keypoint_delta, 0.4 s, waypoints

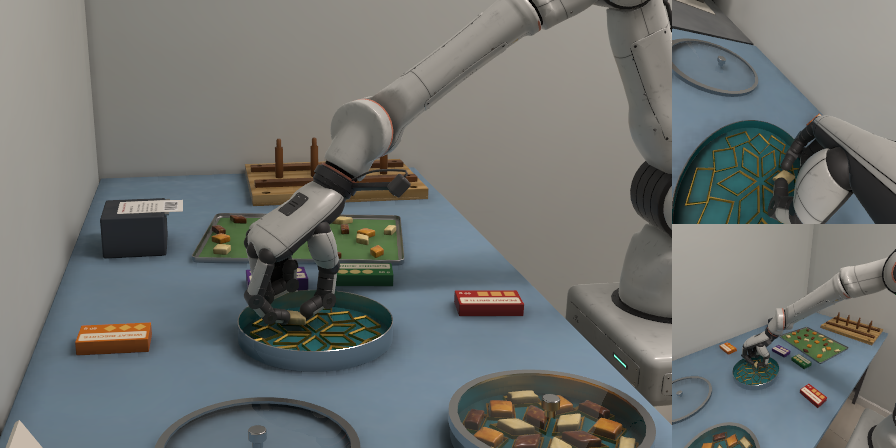R -60 507 1171, 2 100 1, -89 2 -46, 6, tips 26 46 155, 26 84 157, 9 63 92, -14 60 81, -31 59 74. Base. Camera 526, 0 30 96, 100 0 0

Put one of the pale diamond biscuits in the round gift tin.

R500504501494500496504500502t501504499i501496498m500500500r500500499l501500501 B500500500
